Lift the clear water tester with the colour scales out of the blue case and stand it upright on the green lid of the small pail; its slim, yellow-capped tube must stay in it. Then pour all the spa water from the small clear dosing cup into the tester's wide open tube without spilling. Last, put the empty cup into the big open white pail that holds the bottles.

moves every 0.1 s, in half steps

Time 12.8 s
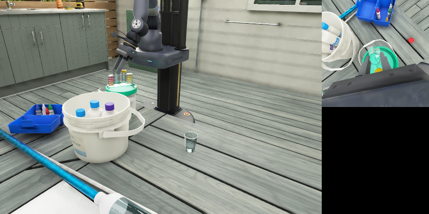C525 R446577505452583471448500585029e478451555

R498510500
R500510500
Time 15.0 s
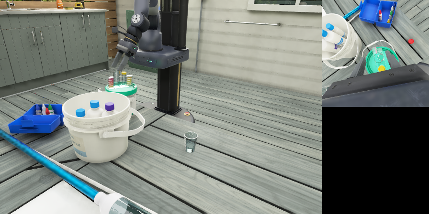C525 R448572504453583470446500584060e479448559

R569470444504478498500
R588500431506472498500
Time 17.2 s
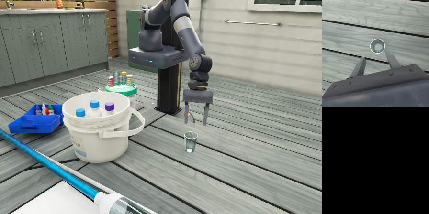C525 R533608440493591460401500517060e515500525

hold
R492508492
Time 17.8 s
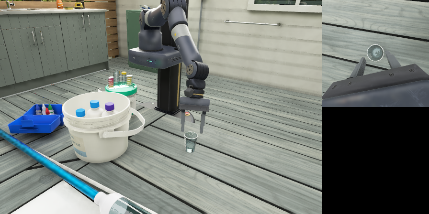C525 R529615435493591460401500517060e513507522

R491530484
R495524488500500500500
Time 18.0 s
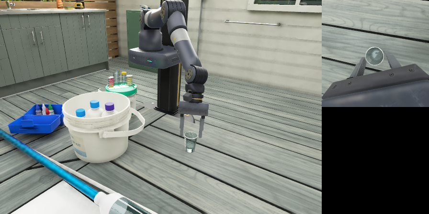C525 R529618433493591460401500517060e513512521

R498520492
R498512496
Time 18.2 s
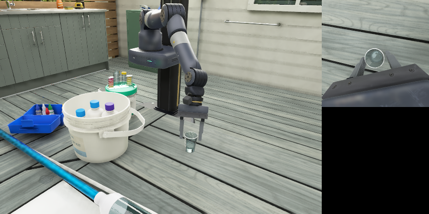C525 R528620432493591460401500517060e512515520

hold
hold
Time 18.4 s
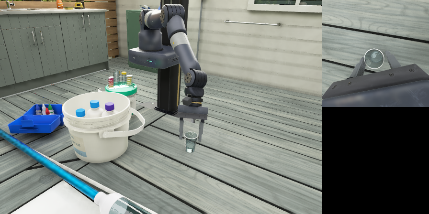C525 R528620432493591460401500517060e512516520

hold
hold
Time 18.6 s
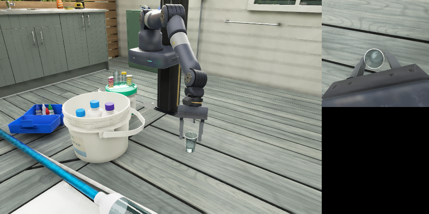C525 R528620432493591460401500517060e512516520

hold
hold
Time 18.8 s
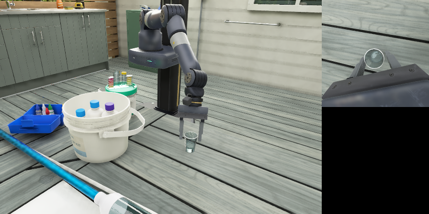C525 R528620432493591460401500517060e512516520

R502496500
hold
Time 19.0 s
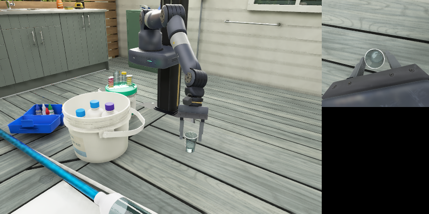C525 R529620432493591460401500517060e512516520

hold
hold
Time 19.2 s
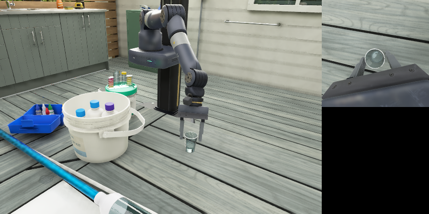C525 R529620432493591460401500517060e512516520

R498498502500500500496
hold
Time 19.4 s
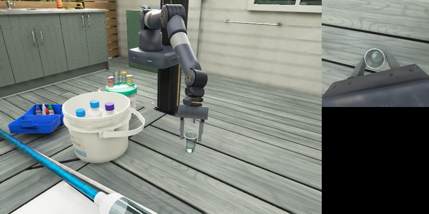C525 R528620432493591460401500517056e512516520

R500498500500500500496
R500498500500500500496
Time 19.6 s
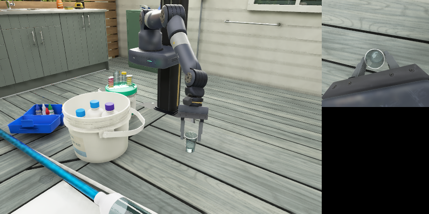C525 R529620432493591460401500517052e512516520

R500498502500500500496
R500498502500500498496
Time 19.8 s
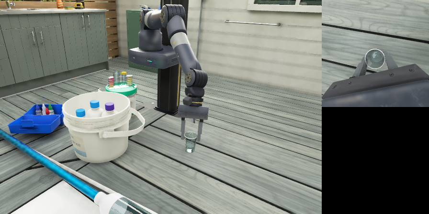C525 R529620432493592460401500517050e512516520

R500498502500500498496
hold
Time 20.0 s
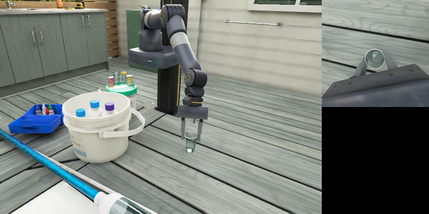C525 R529620432494592460401500517049e512516520

R498498502500500500496
hold
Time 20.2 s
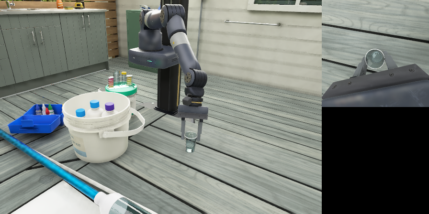C525 R528620432494592460401500517049e512516520

hold
hold
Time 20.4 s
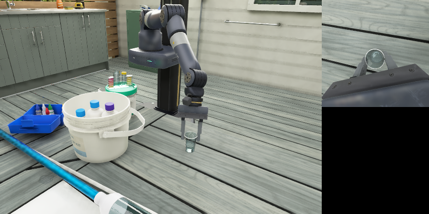C525 R528620432494592460401500517049e512516520

R500482504
R500462508
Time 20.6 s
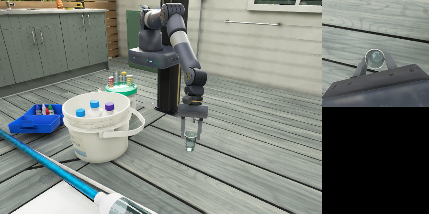C525 R528618432494592460401500517049e512515520

R499440516498504500500
R489434525500512502500
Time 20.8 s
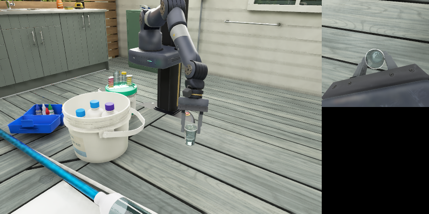C525 R528611435493591460402500519049e512508522

R466440538500528500500
R443456551500546500500
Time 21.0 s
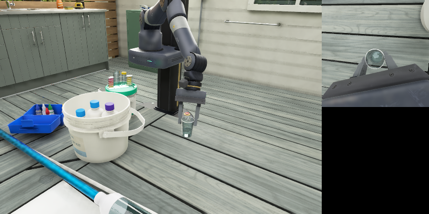C525 R523605439488591461405501532049e512500524

R429464558500556500500
R423466562502558500500
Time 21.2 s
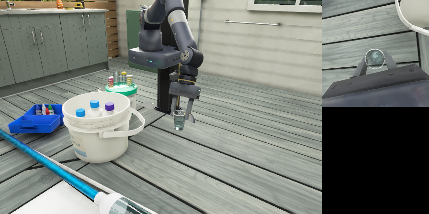C525 R518603444481591464412501547049e510493526

R421466564502558500500
R421466564500558500500
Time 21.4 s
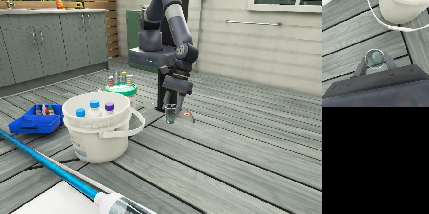C525 R507598452473591470427501569049e508487528

R421466566500558500500
R421466566502556498500
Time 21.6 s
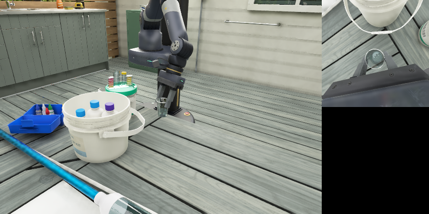C525 R499595460468592476444501583049e505481530

R424466568508556492500
R431468566509552481500
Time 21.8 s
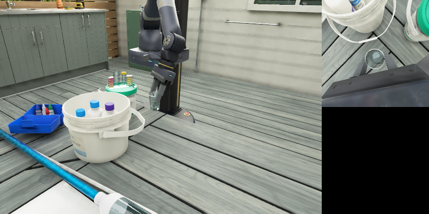C525 R491591467468594485461501592049e500476532

R437468561509550476500
R441468559508548470500
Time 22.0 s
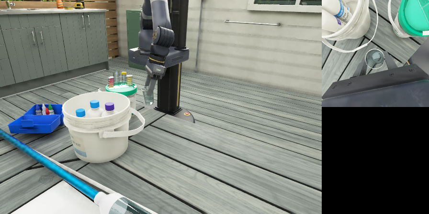C525 R484588473476597494480501598049e494471534

R447470555506546468500
R449468553502546466500
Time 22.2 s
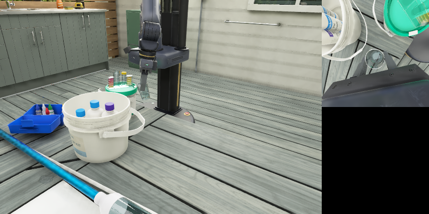C525 R478585479488599498497501600049e487466537

R451468551500544464500
R453466549498544464500
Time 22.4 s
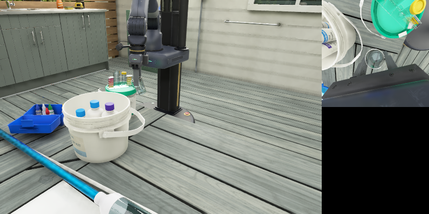C525 R473581484501600499514501599049e480462541

R453466549494544466500
R451464549490544466500
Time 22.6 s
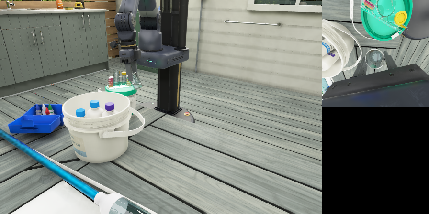C525 R468578490514599495531501595049e473458546

R448464547488546469500
R450466543489546473500
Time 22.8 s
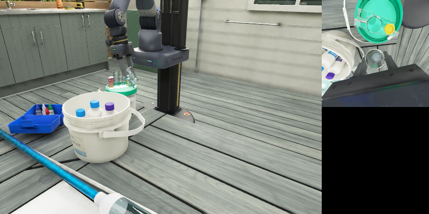C525 R462574494523596487547501588049e468454552

R456470538489542479500
R462476532489536487500
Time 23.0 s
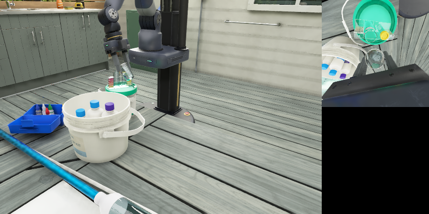C525 R458571498528594479560501580049e464451558

R473484523494526492500
R483494515498516496500
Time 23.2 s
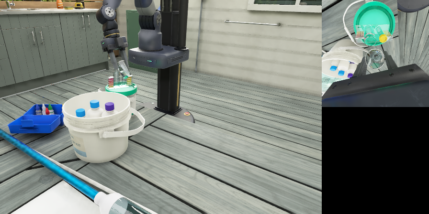C525 R455570500528592474566501575049e462449562

R490498509498508498500
hold
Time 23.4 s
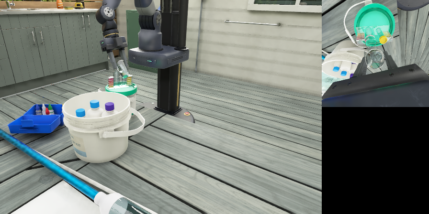C525 R454570501528592473568501573049e462449562

hold
hold
